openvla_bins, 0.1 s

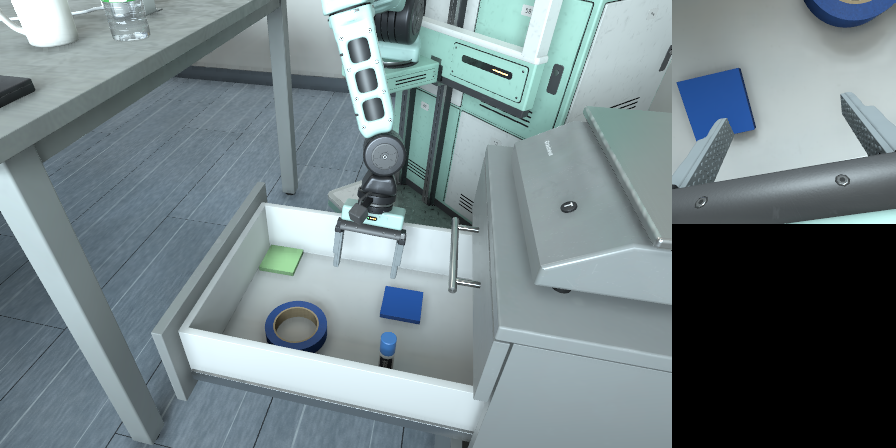R 56 79 848, -12 92 38, -97 -19 15, 100. Camera 656, 0 -79 -61

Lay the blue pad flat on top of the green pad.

140 134 124 121 128 127 232
